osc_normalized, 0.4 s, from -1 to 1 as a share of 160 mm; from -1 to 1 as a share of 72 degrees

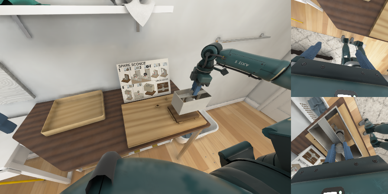R 421 -411 233, 0 0 -100, -93 37 0, 24. L 311 292 379, 0 0 -100, 0 -100 0, 110. Base. Camera 108 -26 575, 70 -23 -68, -31 -95 0

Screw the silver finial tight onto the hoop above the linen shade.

[0.000, -0.006, 0.001, 0.006, 0.003, -0.639, 0.74, 0.000, 0.000, 0.000, 0.000, 0.000, 0.000, -1.00, 0.000, 0.000, 0.000]
